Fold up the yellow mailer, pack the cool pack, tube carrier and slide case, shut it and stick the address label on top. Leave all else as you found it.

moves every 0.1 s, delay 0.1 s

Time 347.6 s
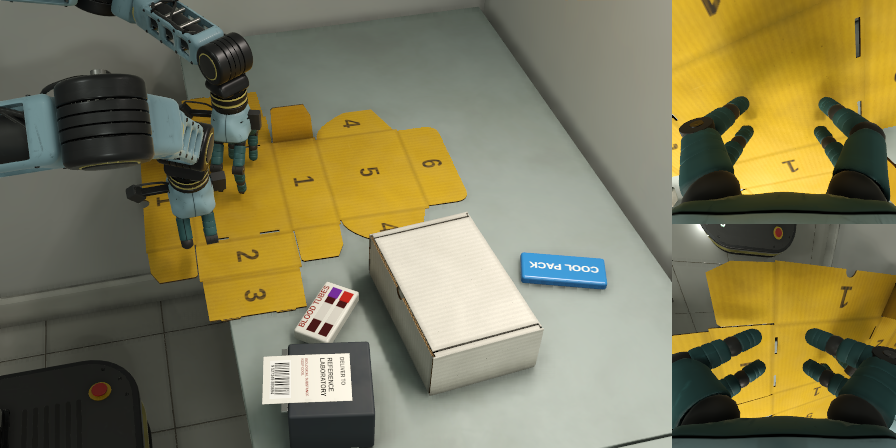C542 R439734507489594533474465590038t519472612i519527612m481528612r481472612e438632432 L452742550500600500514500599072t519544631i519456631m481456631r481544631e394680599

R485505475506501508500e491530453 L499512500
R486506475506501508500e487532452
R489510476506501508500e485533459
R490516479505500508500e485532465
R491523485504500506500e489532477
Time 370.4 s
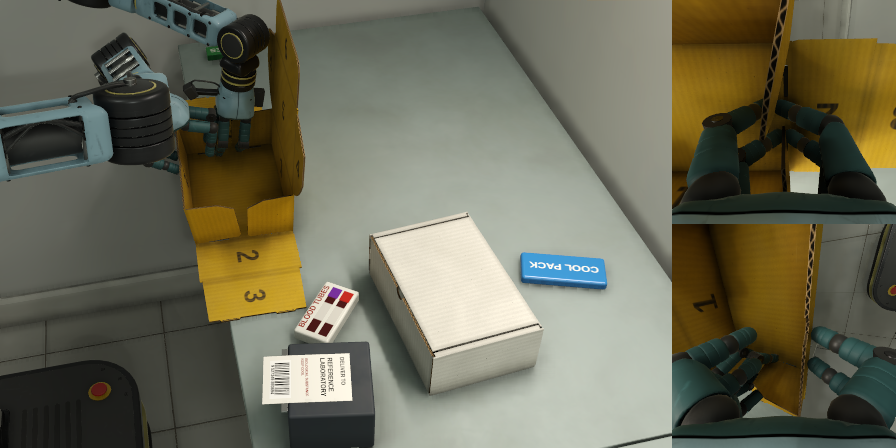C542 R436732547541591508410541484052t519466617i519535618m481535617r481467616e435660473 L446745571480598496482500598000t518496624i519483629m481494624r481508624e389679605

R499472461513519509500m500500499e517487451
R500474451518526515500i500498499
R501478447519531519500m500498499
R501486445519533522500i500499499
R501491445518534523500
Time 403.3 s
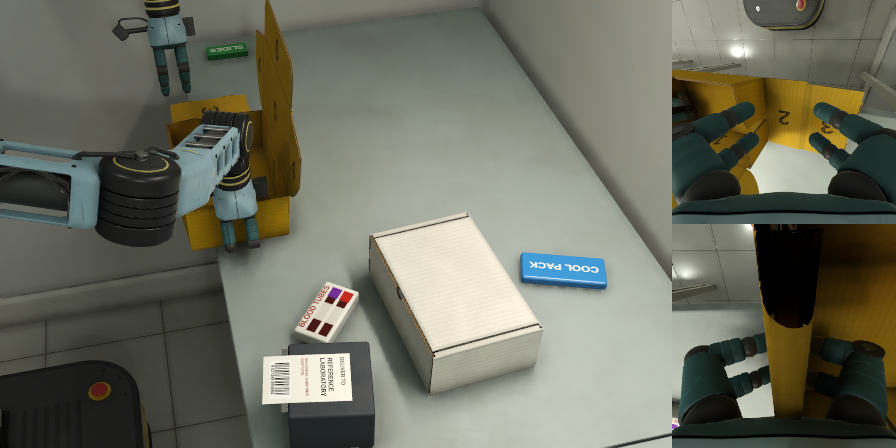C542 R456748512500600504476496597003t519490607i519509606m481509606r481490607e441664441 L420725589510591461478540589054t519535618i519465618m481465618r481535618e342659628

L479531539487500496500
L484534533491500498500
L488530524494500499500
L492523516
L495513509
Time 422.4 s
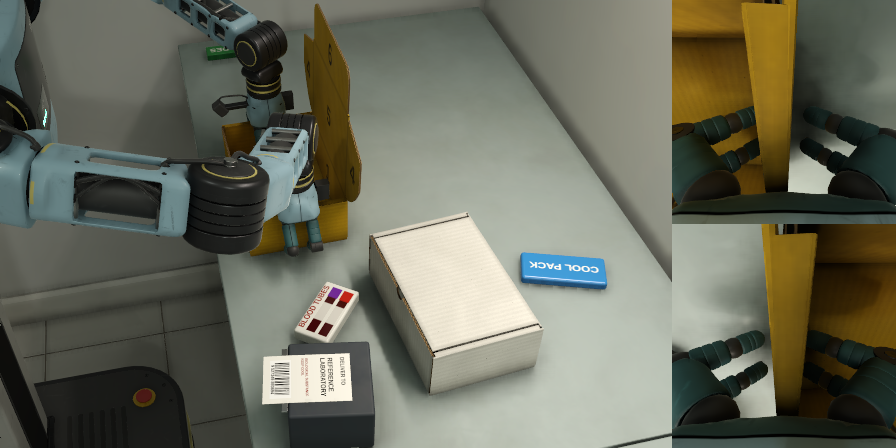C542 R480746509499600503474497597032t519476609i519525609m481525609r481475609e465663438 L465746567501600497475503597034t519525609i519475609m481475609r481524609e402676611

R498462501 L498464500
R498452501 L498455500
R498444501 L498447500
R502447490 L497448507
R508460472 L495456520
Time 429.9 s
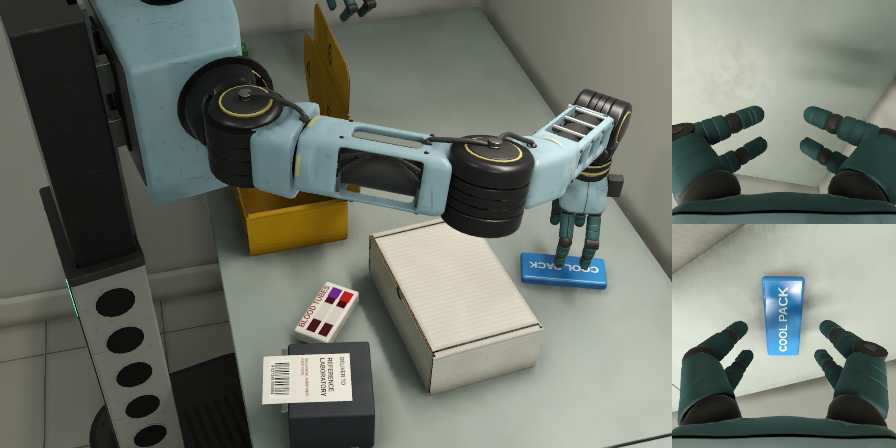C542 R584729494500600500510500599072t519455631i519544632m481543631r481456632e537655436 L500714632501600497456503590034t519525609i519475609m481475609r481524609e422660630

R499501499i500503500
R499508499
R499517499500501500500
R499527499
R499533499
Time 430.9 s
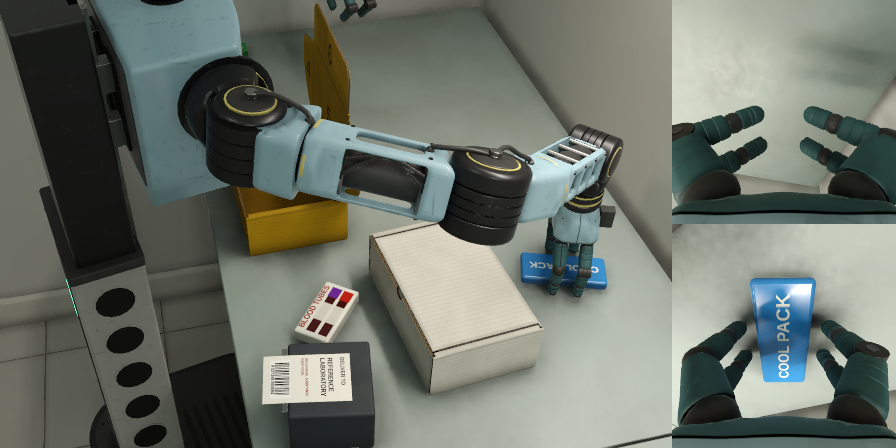C542 R584744494499600500511500599077t519453631i519547631m481547631r481454632e538661439 L500714632501600497456503590034t519525609i519475609m481475609r481524609e422660630

hold
Rt500505500i500495500m500495500r500504500
Rt500511500i500489500m500489500r500511500
Rt500511500i500489500
Rt500511500i500489500m500489500r500511500
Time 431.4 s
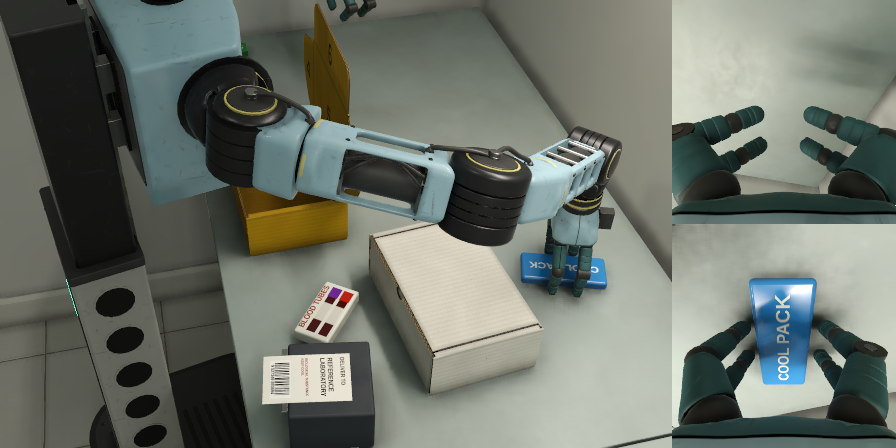C542 R584745494500600500511500599065t519460631i519541631m481541632r481459632e538661439 L500714632501600497456503590034t519525609i519475609m481475609r481524609e422660630

Rt500502499i500497499m500497499r500502499
Rt500506499i500491499m500491499r500508499
Rt500509498i500485497m500485497r500514497
Rt500511498i500483497m500483497r500517497
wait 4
R499493499
R499485499
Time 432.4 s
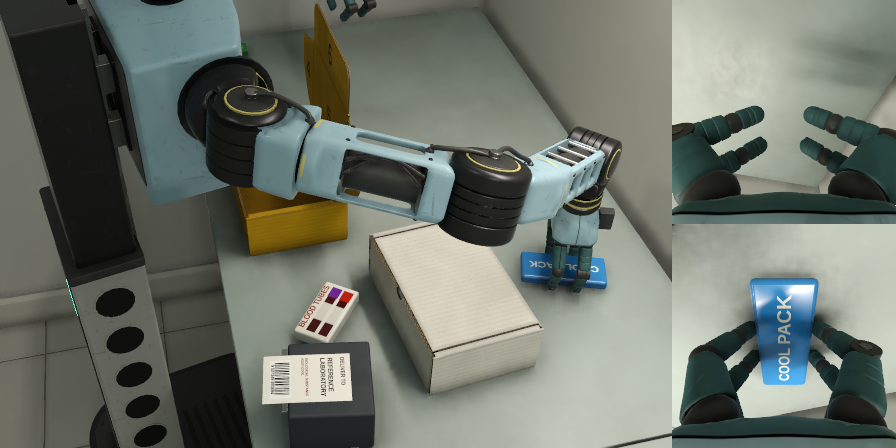C542 R584745494500600500511500599052t519466631i519535631m481535631r481466631e538661439 L500714632501600497456503590034t519525609i519475609m481475609r481524609e422660630

R499474499
R499465499
R499456499e501480495
R499451500
R499451500
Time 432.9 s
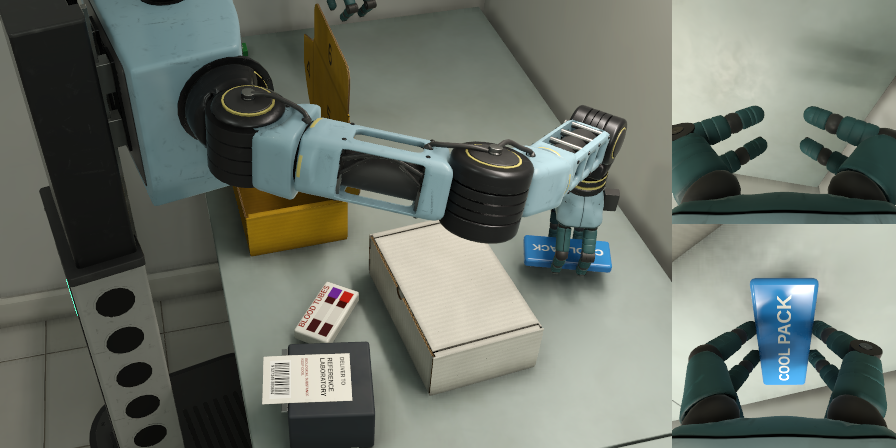C542 R584732494500600500511500599052t519466631i519535631m481535631r481466631e537654436 L500714632501600497456503590034t519525609i519475609m481475609r481524609e422660630

R499456499
R499465499
R500474499
R500484500
hold
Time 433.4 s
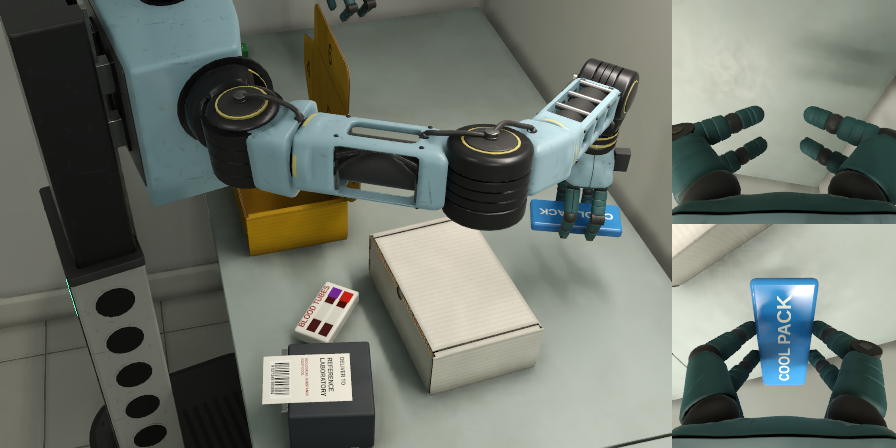C542 R584716493500600500511500599052t519466631i519535631m481535631r481466631e537650434 L500714632501600497456503590034t519525609i519475609m481475609r481524609e422660630

hold
hold
hold
B494502498
B485507495
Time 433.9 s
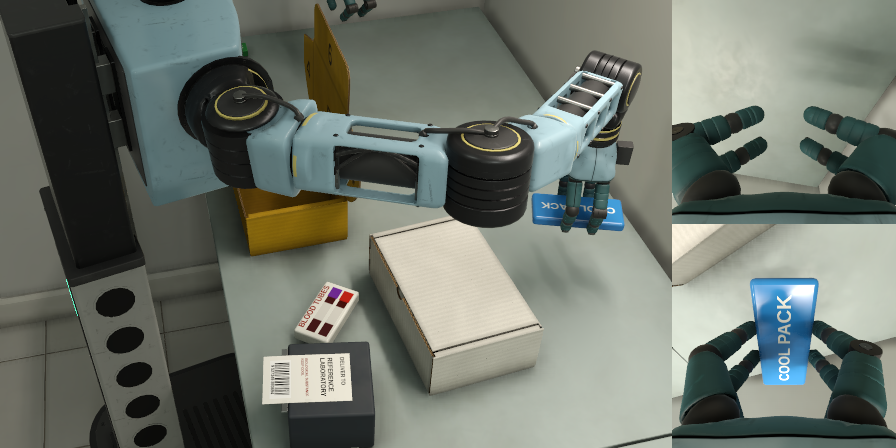C542 R584715493500600500511500599052t519466631i519535631m481535631r481466631e536649434 L500715632501600497456503590034t519525609i519475609m481475609r481524609e422660630

B474512490
R494496499 B464517487
B454520484
B447524482
B443526480
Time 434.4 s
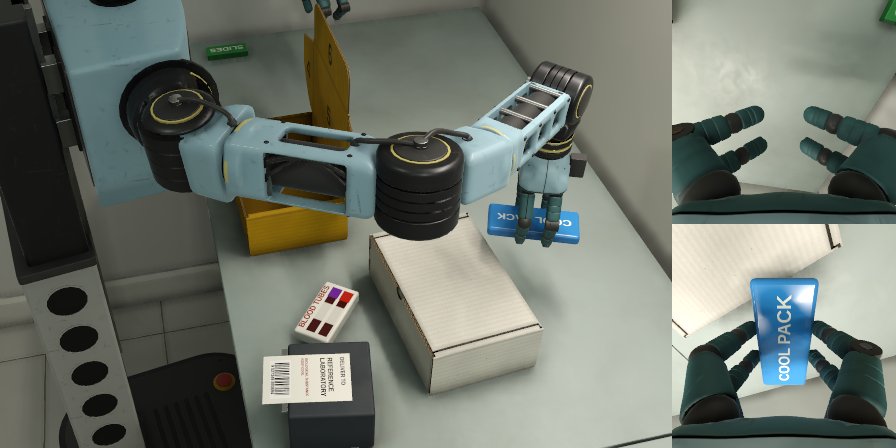C542 R564714486500600500516500599052t519466631i519535631m481535631r481466631e517649429 L486714628501600497460503592034t519525609i519475609m481475609r481524609e410659630

B441527478
B440527478
B441527479
B444526480
B449523482
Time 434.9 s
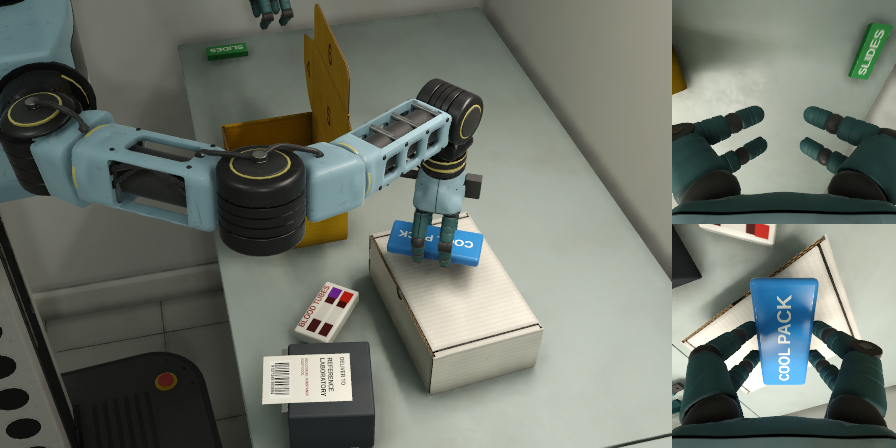C542 R528714477500600500523500597052t519466631i519535631m481535631r481466631e477649424 L461714624501600497467503594034t519525609i519475609m481475609r481524609e387660632

B456520484
B465516487
B476511491
B487506495
hold
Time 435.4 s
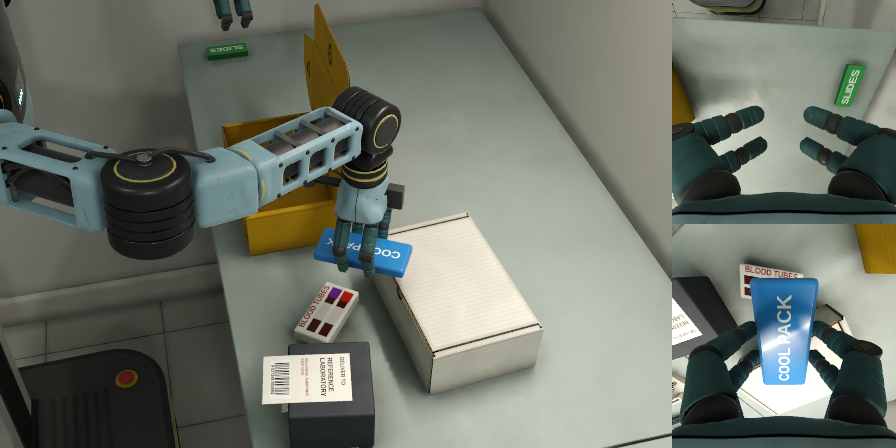C542 R505714472500600500528500596052t519466631i519535631m481535631r481466631e450649422 L446714623501600496472504596034t519525609i519475609m481475609r481524609e371660634

hold
hold
hold
hold
hold
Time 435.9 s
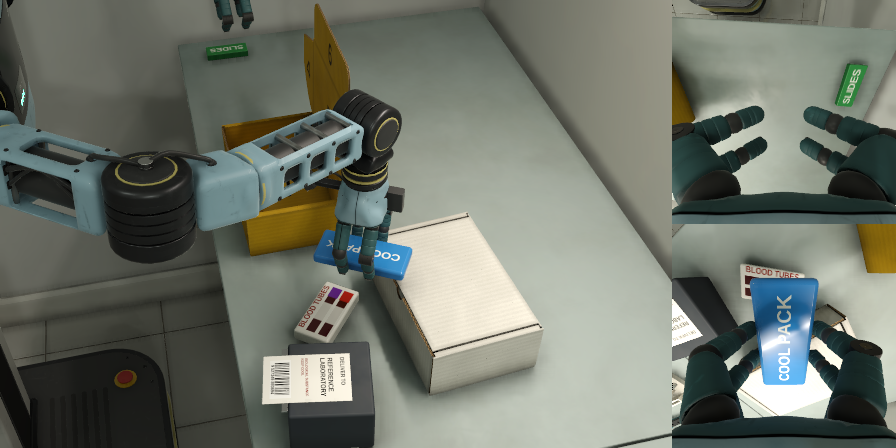C542 R505714472500600500528500596052t519466631i519535631m481535631r481466631e448649421 L446714622501600497472503596034t519525609i519475609m481475609r481524609e369660634

hold
hold
hold
hold
hold
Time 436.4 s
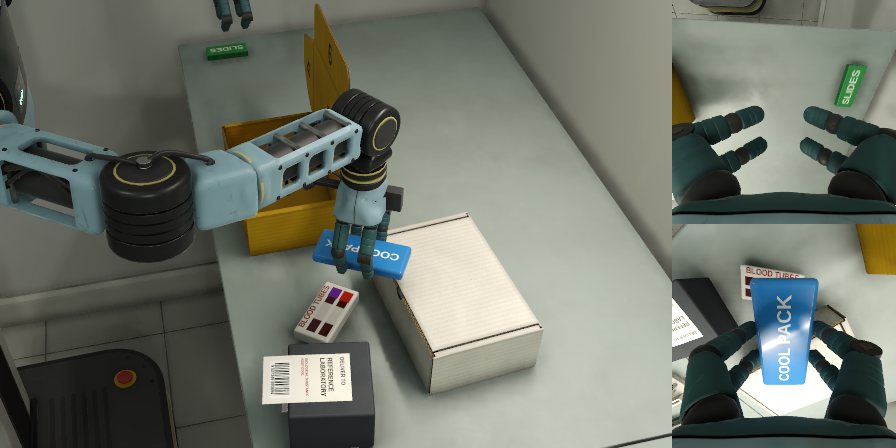C542 R505715472500600500528500596052t519466631i519535631m481535631r481466631e448649421 L446714622501600497472503596034t519525609i519475609m481475609r481524609e369660634

R490500502500496500500
R480501506500491500500
R466502514500482500500
R457501522500473500500
R453500533500462500500
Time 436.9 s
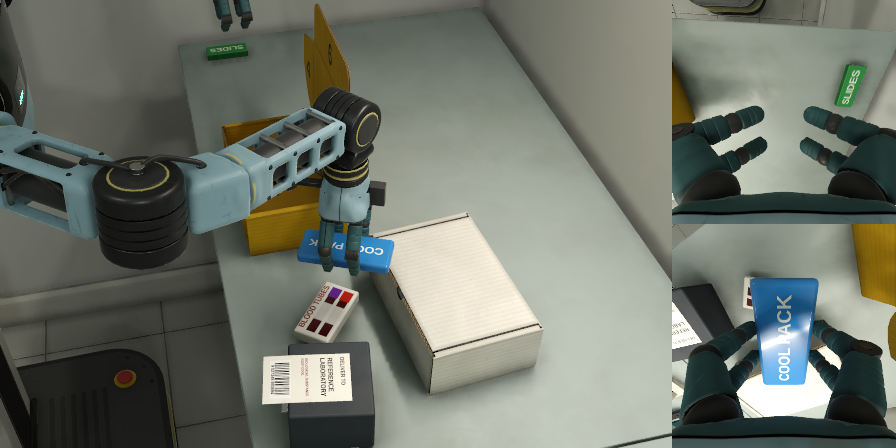C542 R498715475500600500515500599052t519466631i519535631m481535631r481466631e447649419 L446714622501600497472503596034t519525609i519475609m481475609r481524609e369660634

R456498540500454500500
R462497546500450501500
R468497548500448501500
R473497549501447501500e514497531
R477498550501447501500
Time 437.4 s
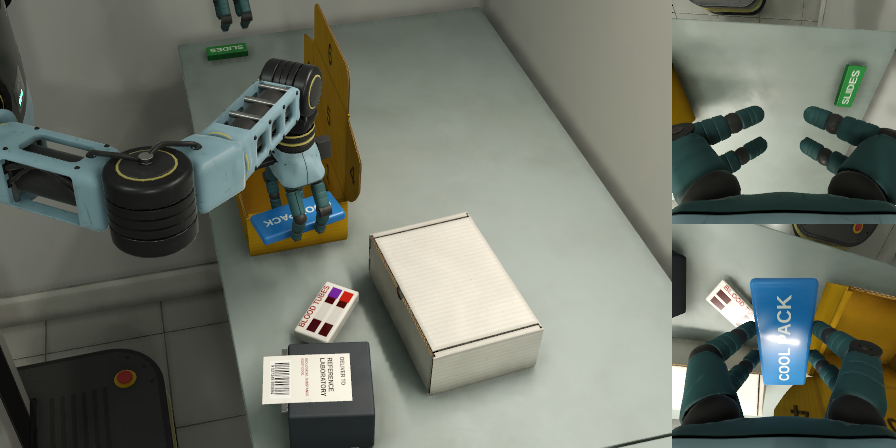C542 R481715493500600499447501585052t519466631i519535631m481535631r481466631e449649423 L446714623501600497472503596034t519525609i519475609m481475609r481524609e369660634

R481499551501447500500
R484500553501448500500
R487503556501448500500
R490505558501450500500
R492509558501455500500
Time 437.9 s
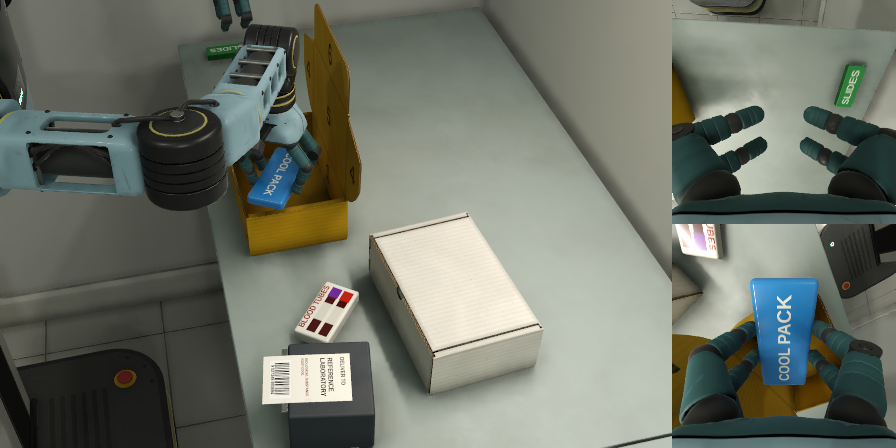C542 R474715517500600500402500522052t519466631i519535631m481535631r481466631e455649441 L446714623501600497472503596034t519525609i519475609m481475609r481524609e369660634

R494511554501463499500
R496511544501473499500
R498509532501483499500
R499505517
R500502506501497499500
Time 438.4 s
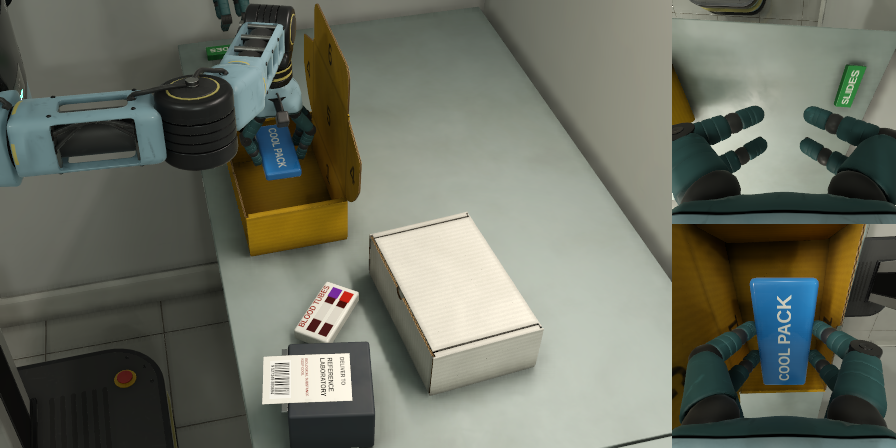C542 R472720537499600500403499475052t519466631i519535631m481535631r481466631e455653462 L446714623501600497472503596034t519525609i519475609m481475609r481524609e369660634

hold
hold
hold
hold
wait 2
R500498498
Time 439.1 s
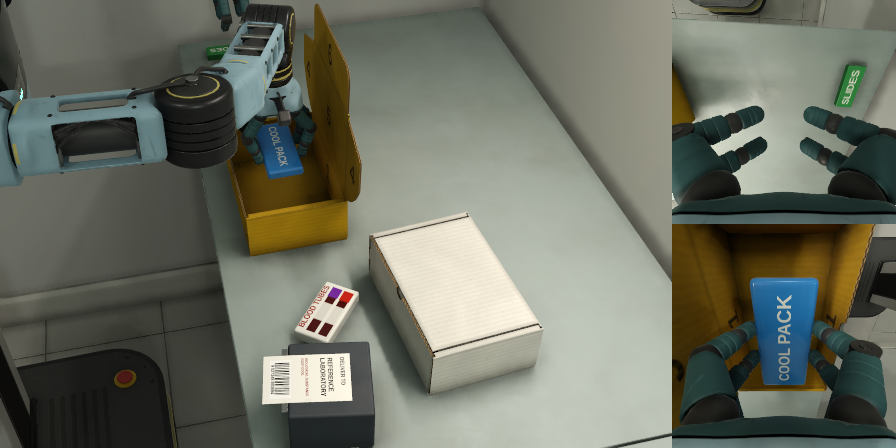C542 R472720538500600500403500474052t519466631i519535631m481535631r481466631e455653464 L446714623501600497472504596034t519525609i519475609m481475609r481524609e369660634

hold
hold
hold
R499507499
R499516499
R498527499
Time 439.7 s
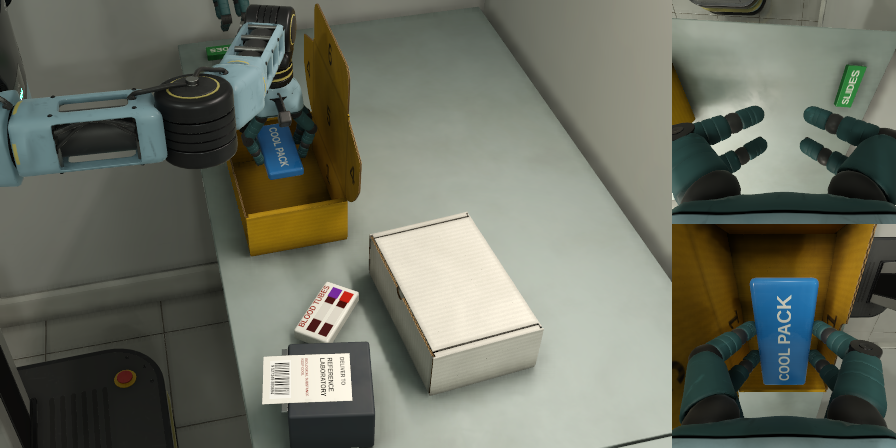C542 R472721538500600500403500474052t519466631i519535631m481535631r481466631e455653464 L446714623501600497472504596034t519525609i519475609m481475609r481524609e369660634

R498533500500500500500
R498538500
R499538500
R499533499
R498526499
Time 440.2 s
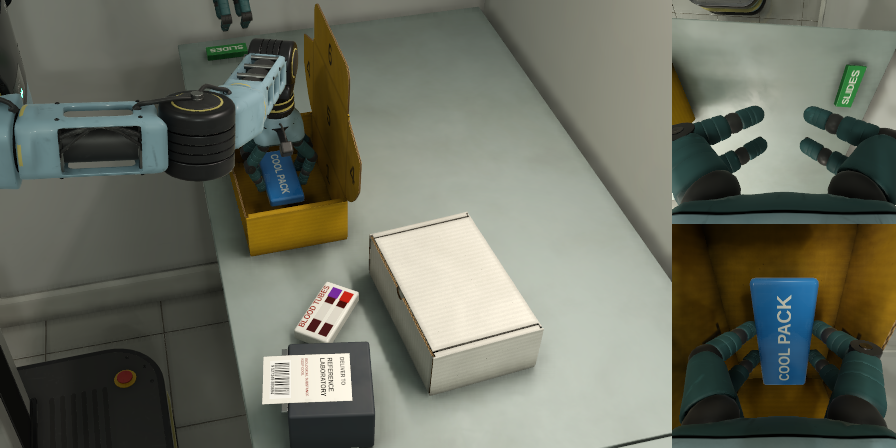C542 R472738538500600500403500474052t519466631i519535631m481535631r481466631e454662467 L446714623501600497472504596034t519525609i519475609m481475609r481524609e369660634

R499519499
R499514499
R499508499
hold
hold
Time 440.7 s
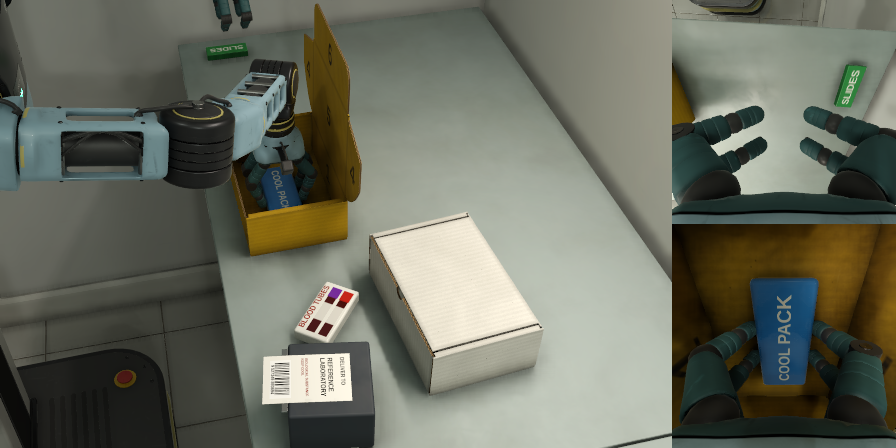C542 R472744539500600500403500474052t519466631i519535631m481535631r481466631e453665468 L446714623501600497472504596034t519525609i519475609m481475609r481524609e369660634

hold
Rt500507499i500488498m500488498r500512498
Rt500502500i500496500m500496500r500504500
Rt500499500i500501500m500501500r500499500
Rt500497500i500503500m500503500r500497500
Rt500495500i500505500m500505500r500495500
Rt500488500i500512500m500512500r500488500
Rt500490500i500509500m500509500r500490500
Rt500494500i500506500r500494500
hold
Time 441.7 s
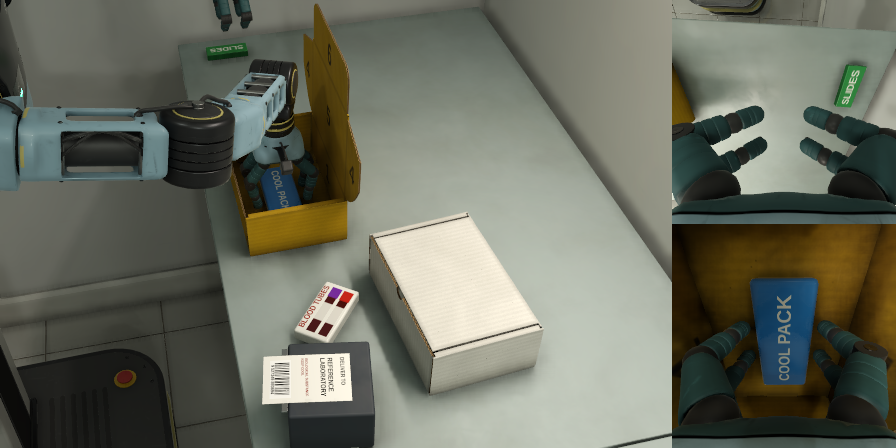C542 R472744539500600500403500474073t519455631i519545631m481544631r481456631e453665468 L446714623501600497472504596034t519525609i519475609m481475609r481524609e369660634

hold
R499498499
R500490499
R500479499
R500463499
R499450498
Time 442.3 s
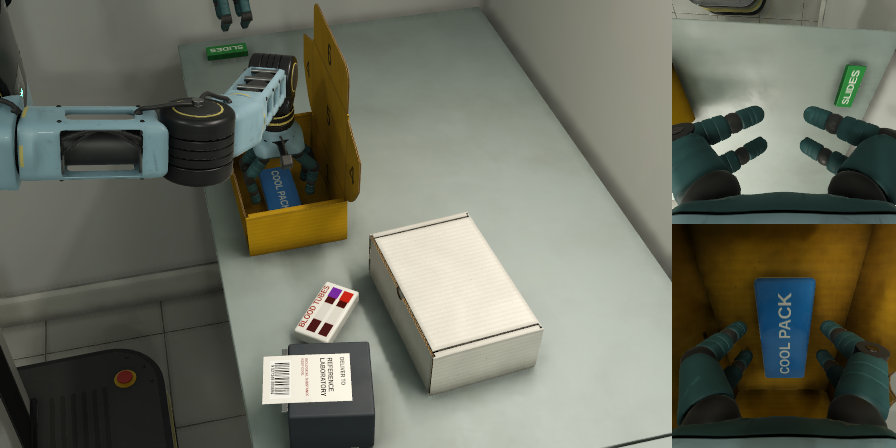C542 R472738539500600500403500474076t519454631i519546631m481546631r481454631e454662467 L446714623501600496472504596034t519525609i519475609m481475609r481524609e369660634

R499441498
R499440493500501500500e504469489
R501457475500504501500e503475473
R503477454500509501500
R506493438500514501500
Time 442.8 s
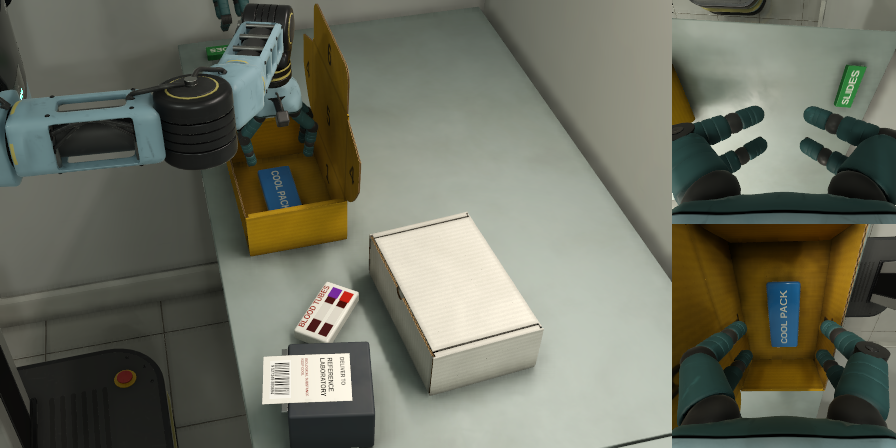C542 R472718532500600501402501478076t519454631i519546631m481546631r481454631e456651457 L446715623501600496472504596034t519525609i519475609m481475609r481524609e369660634

R509499433499517501500
R512502433499520501500
R515505434499522501500
R518507435499523500500
R521510436499523500500
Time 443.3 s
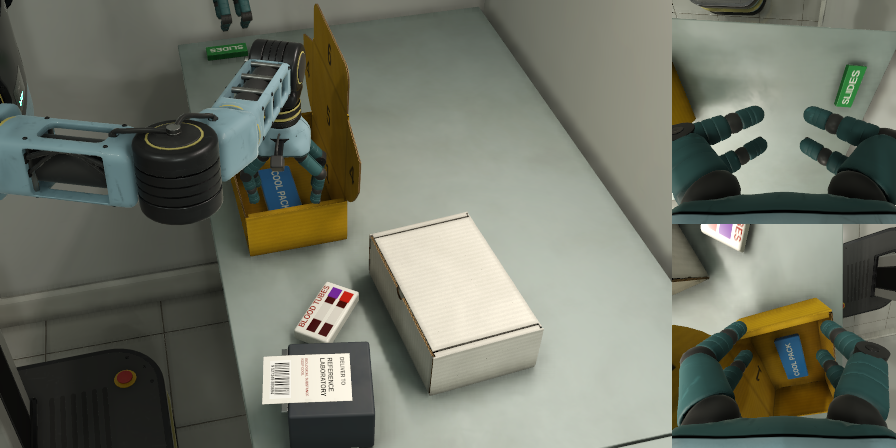C542 R478718504500600501400500508076t519454631i519546631m481546631r481454631e453650432 L446714623501600496472504596034t519525609i519475609m481475609r481524609e369660634

R523513438499522500500
R524516439500521500500
R523518443500519500500e485504471
R522519447499515500500
R518517458499511500500
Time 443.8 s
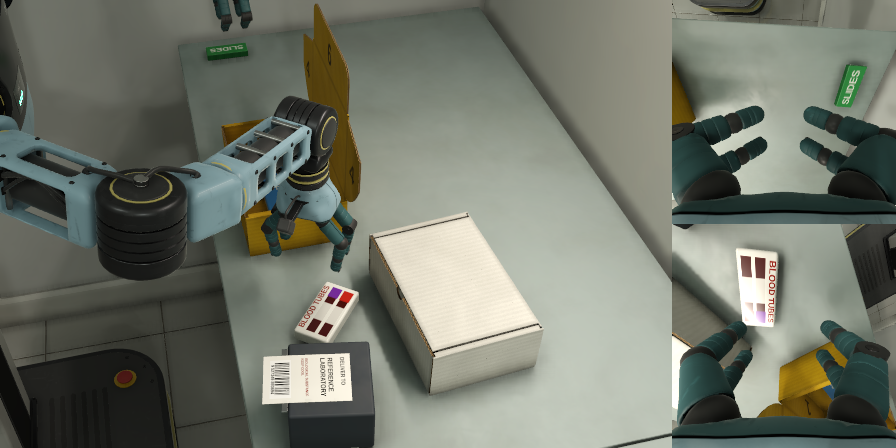C542 R489725478500600501407500537076t519454631i519546631m481546631r481454631e446653417 L446714622501600497472504596034t519525609i519475609m481475609r481524609e369660634

R513513469
R507507483500503499500
R502503492
hold
hold
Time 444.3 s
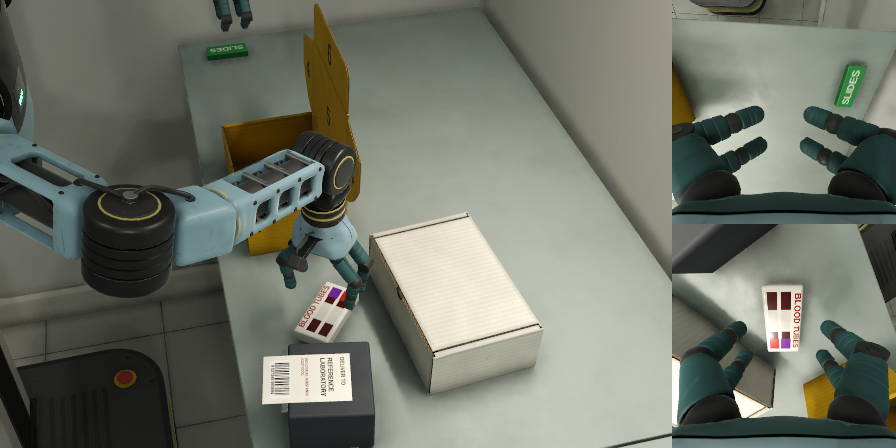C542 R492729470500600501409500543076t519454631i519546631m481546631r481454631e444654414 L446714622501600497472503596034t519525609i519475609m481475609r481524609e369660634

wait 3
R499499501
hold
R499499501
hold
hold
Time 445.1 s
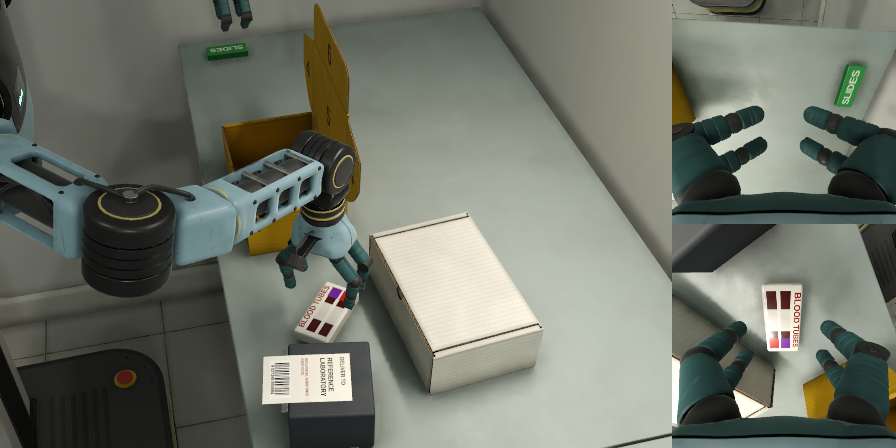C542 R492729471500600500409500542076t519454631i519546631m481546631r481454631e444654414 L446714622501600497472503596034t519525609i519475609m481475609r481524609e369660634

hold
R499508499
R500518499500501500500
R500529498
R500534498
R499533499500500500500
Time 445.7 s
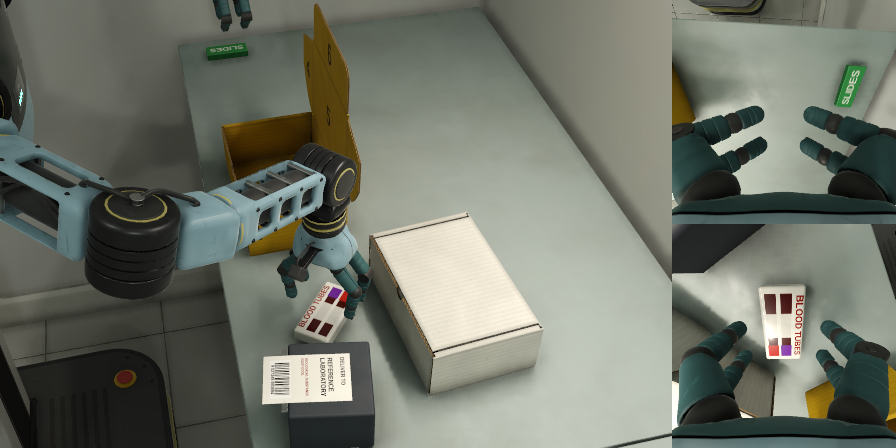C542 R493736470500600500410500543076t519454631i519546631m481546631r481454631e444656415 L446714622501600497472503596034t519525609i519475609m481475609r481524609e369660634

R499527499
R499516499
hold
hold
hold
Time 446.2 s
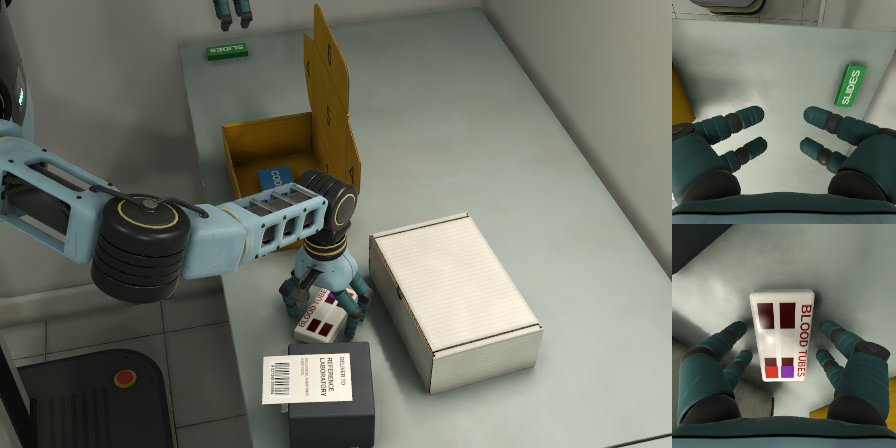C542 R493744470500600500410500543076t519454631i519546631m481546631r481454631e445660417 L446714622501600497472503596034t519525609i519475609m481475609r481524609e369660634

Rt500507500i500494500m500494500r500506500
Rt500513500i500488500m500488500r500512500
Rt500513500i500488500m500488500
Rt500511500i500488500m500488500r500512500
Rt500503500i500495500m500495500r500505500
Rt500506499i500490498m500490498r500510498
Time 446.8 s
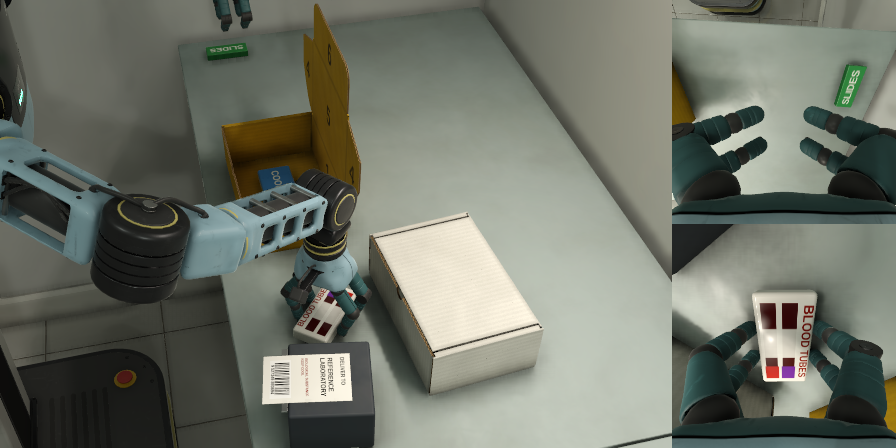C542 R493744470500600500410500543053t519466631i519536631m481535631r481465631e445660417 L446714622501600497472503596034t519525609i519475609m481475609r481524609e369660634

Rt500511498i500483497m500484497r500515497
Ri500483497m500483497r500516497
Rm500484497
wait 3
R499493500
R499485500
R499475500
R499466499
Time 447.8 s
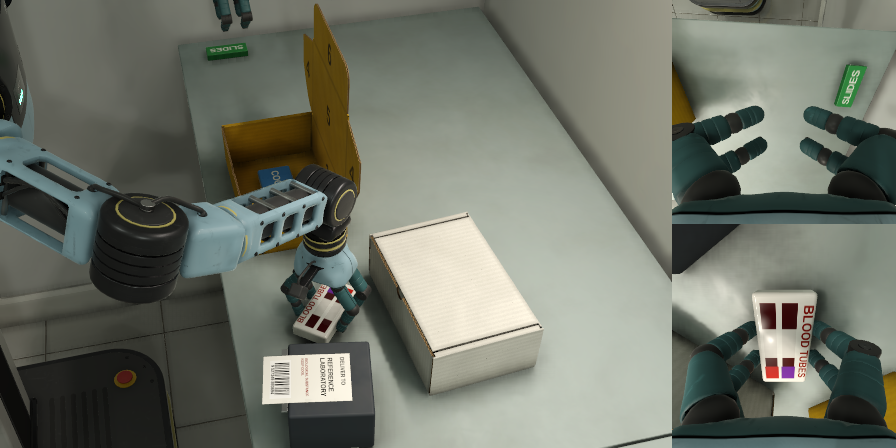C542 R493742470500600500410500543051t519467631i519534631m481534631r481467631e445659417 L446714622501600497472503596034t519525609i519475609m481475609r481524609e369660634

R500457499
R500451500e498480494
R499452500
R499457500
R499466500
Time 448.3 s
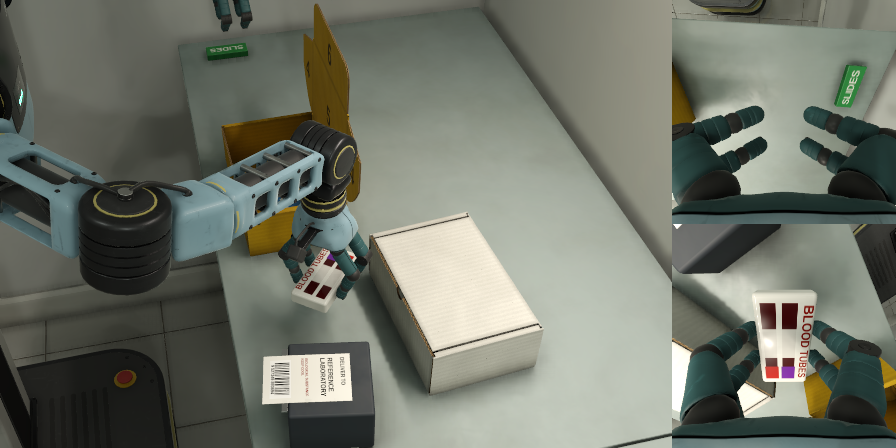C542 R493723470501600500410500543051t519467631i519534631m481534631r481467631e443652413 L446714622501600497472503596034t519525609i519475609m481475609r481524609e369660634

R500474499
R500484499
hold
hold
hold
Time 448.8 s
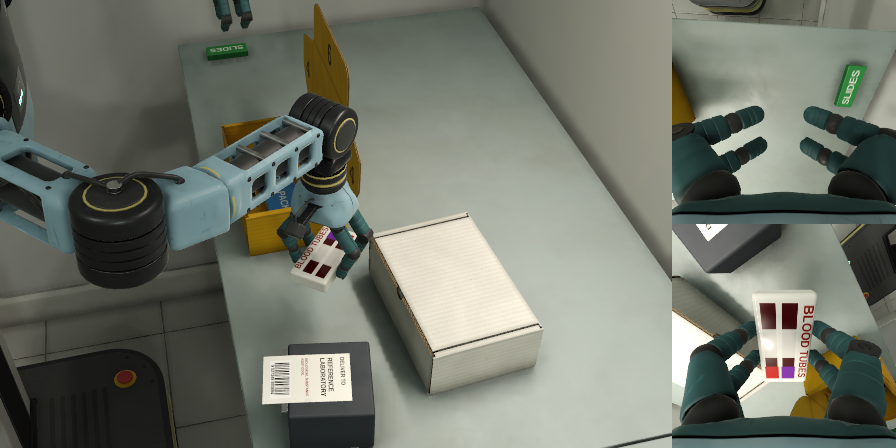C542 R493714470500600500410500543051t519467631i519534631m481534631r481467631e443649413 L446714622501600497472503596034t519525609i519475609m481475609r481524609e369660634

R495500508500499500500
R491501518500497500500
R485501532500493500500
R480500543500490500500
R476499551500486500500
R473499555500483500500
